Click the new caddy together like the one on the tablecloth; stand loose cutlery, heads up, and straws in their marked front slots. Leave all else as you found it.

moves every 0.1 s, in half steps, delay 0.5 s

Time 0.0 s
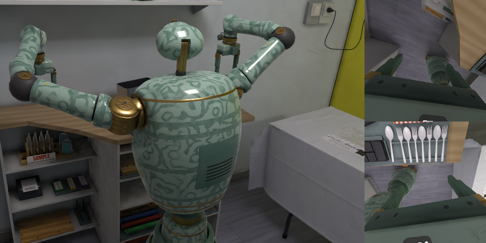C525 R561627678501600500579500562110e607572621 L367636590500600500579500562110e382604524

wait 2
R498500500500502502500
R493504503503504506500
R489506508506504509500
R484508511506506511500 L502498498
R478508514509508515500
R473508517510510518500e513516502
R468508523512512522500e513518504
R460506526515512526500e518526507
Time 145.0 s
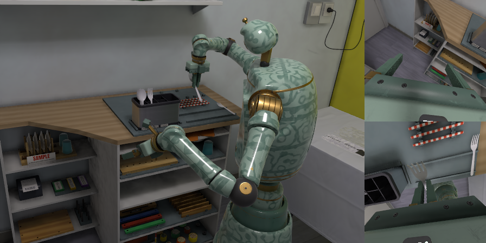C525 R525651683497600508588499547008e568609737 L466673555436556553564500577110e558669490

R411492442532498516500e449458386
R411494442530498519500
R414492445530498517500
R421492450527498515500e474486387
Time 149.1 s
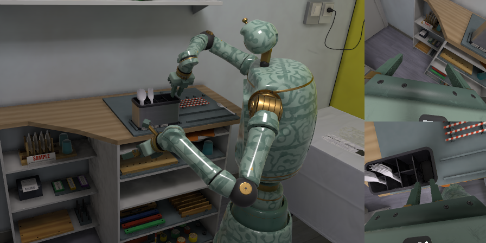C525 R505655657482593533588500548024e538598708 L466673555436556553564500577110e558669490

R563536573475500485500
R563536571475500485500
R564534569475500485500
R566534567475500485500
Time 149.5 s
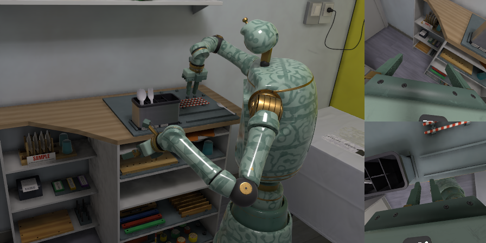C525 R525657671494599510588500548024e561610734 L466673555436556553564500577110e558669490

R571534562475500485500
R575534559473500485500
R578534554473500485500
R579534550475500485500
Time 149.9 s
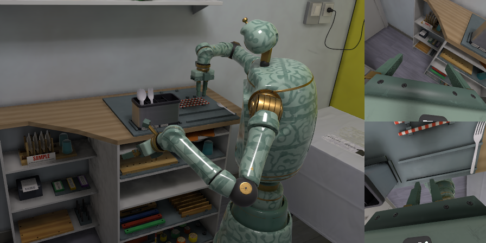C525 R539665687505599490588500548024e589619745 L466672555436556553564500577110e558669490

R578532544475498485500
R570528537477498486500e556504483
R554522528484500489500
R536514517488500492500
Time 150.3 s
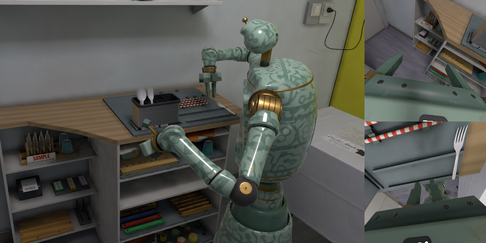C525 R554673701516594469588500548024e615623745 L466672555436556553564500577110e558669490

R518506507
hold
R502500500
hold
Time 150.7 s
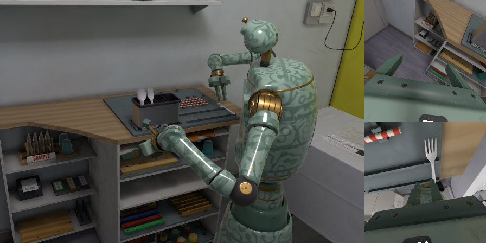C525 R570679710525584453588501548024e629623741 L466672555436556553564500577110e558669490

hold
hold
hold
hold
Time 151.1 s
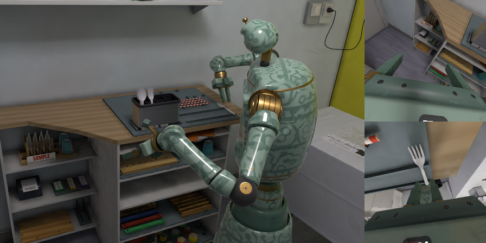C525 R574681711528582450588500548024e630623740 L466673555436556553564500577110e558669490

R498500500
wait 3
R501508496497500496500
R501518494495502493500
R501530496495502495500
R500536498496502499500
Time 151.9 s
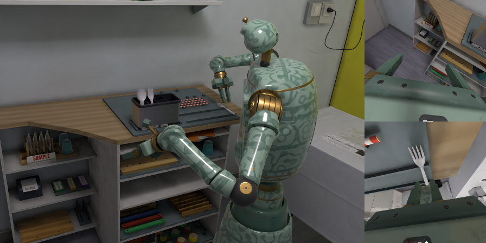C525 R574681712528582450588500548024e630623740 L466672555436556553564500577110e558669490

R500532500
R502524500500500500500
R500512500
R500504500
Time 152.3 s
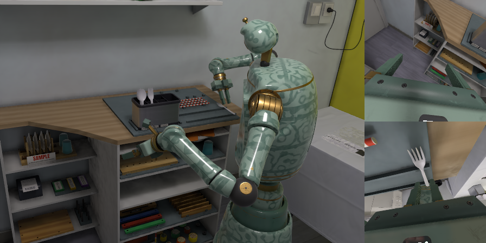C525 R574685711530579447588498547024e627623741 L466673555436556553564500577110e558669490

hold
R502500500500500500482
R500498500
R500498500
